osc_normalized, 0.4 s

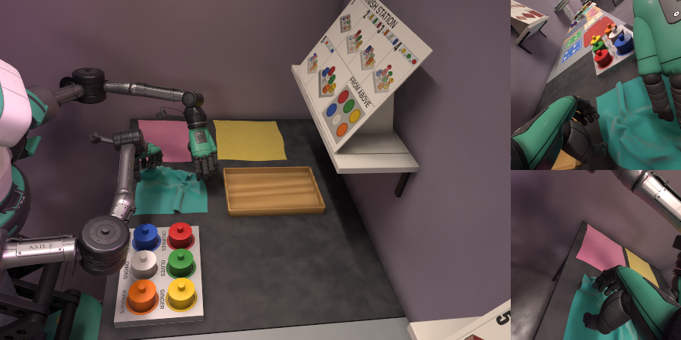R 384 272 845, -1 0 -100, 24 97 0, 48, tips 15 16 124, 21 78 125, 4 80 125, -12 78 122, -27 80 109. L 551 280 840, 1 1 -100, -26 96 1, 46, tips 15 -17 124, 21 -77 125, 4 -78 125, -12 -78 122, -27 -80 109. Base. Camera 538 -733 1694, 15 76 -64, 99 -11 10

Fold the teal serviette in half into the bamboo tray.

[0.001, 0.018, -0.033, -0.006, 0.002, 0.014, 0.04, 0.001, -0.032, 0.002, 0.000, 0.016, 0.002, 0.000, 0.000, 0.000, 0.000, 0.000, 0.000, 0.000, 0.000, 0.000, 0.007, -0.003, 0.001, 0.000, 0.000, 0.000, 0.04, 0.000, 0.000, 0.000, 0.000, 0.000, 0.000, 0.000, 0.000, 0.000, 0.000, 0.000, 0.000, 0.000, 0.000, 0.000, 0.000, 0.000, 0.000]
